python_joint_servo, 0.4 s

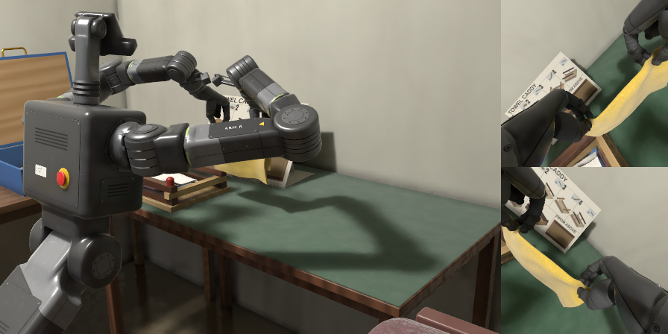R joints 110 58 -73 122 -103 89 -123, 472 -210 992, 0 0 -100, 99 10 0, 2, tips 17 42 122, 24 59 125, 7 59 125, -10 43 56, -22 41 51. L joints 117 20 -83 106 73 -87 73, 485 -25 994, 0 0 -100, -97 24 0, 0, tips 16 -41 123, 26 -56 126, 6 -55 125, -10 -43 56, -22 -42 51. Torso joints 180. Base. Camera -667 -1139 1349, 73 62 -29, 64 -76 -3
right.servo_j([1.913, 1.019, -1.282, 2.136, -1.805, 1.546, -2.145])
right.gripper.move(0.002)
right.move_thumb(0.017, 0.042, 0.122)
right.move_index(0.024, 0.059, 0.125)
right.move_middle(0.007, 0.059, 0.125)
right.move_ring(-0.010, 0.043, 0.056)
right.move_little(-0.022, 0.041, 0.051)
left.servo_j([2.036, 0.345, -1.454, 1.852, 1.278, -1.511, 1.277])
left.gripper.move(0.000)
left.move_thumb(0.016, -0.041, 0.123)
left.move_index(0.026, -0.056, 0.126)
left.move_middle(0.006, -0.055, 0.125)
left.move_ring(-0.010, -0.043, 0.056)
left.move_little(-0.022, -0.042, 0.051)
torso.move(0.180)
base.move(0.000, 0.000, 0.000)

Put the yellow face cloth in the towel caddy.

right.servo_j([1.927, 0.826, -1.302, 2.122, -1.845, 1.605, -1.981])
right.gripper.move(0.000)
right.move_thumb(0.019, 0.064, 0.112)
right.move_index(0.021, 0.044, 0.119)
right.move_middle(0.006, 0.046, 0.118)
right.move_ring(-0.011, 0.042, 0.056)
right.move_little(-0.021, 0.041, 0.052)
left.servo_j([2.030, 0.536, -1.445, 1.962, 1.306, -1.491, 1.198])
left.move_thumb(0.019, -0.066, 0.111)
left.move_index(0.021, -0.041, 0.119)
left.move_middle(0.005, -0.043, 0.118)
left.move_ring(-0.010, -0.043, 0.055)
